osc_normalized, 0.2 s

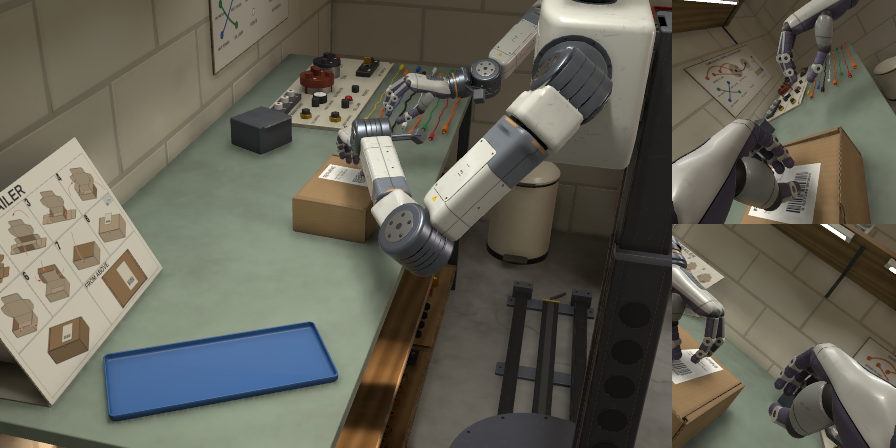R 438 -274 1010, 62 19 -76, 73 22 64, 17, tips 15 31 124, 22 63 125, 4 62 125, -12 63 122, -27 65 110. L 476 -114 950, 16 -37 -91, -36 84 -41, 16, tips 15 -28 126, 21 -59 125, 4 -59 125, -13 -60 122, -28 -61 109. Base. Camera 100 1541 1704, 22 -85 -47, -97 -26 1

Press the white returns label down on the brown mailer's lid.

[0.000, 0.000, 0.000, 0.000, 0.000, 0.000, 0.65, 0.000, 0.000, 0.000, 0.000, 0.000, 0.000, 0.000, 0.000, 0.000, 0.000, 0.000, 0.000, 0.000, 0.000, 0.000, -0.029, -0.001, -0.059, 0.000, 0.000, 0.000, 0.79, 0.000, -0.011, 0.000, 0.000, 0.000, 0.000, 0.000, 0.000, 0.000, 0.000, 0.000, 0.000, 0.000, 0.000, 0.000, 0.000, 0.000, 0.000]
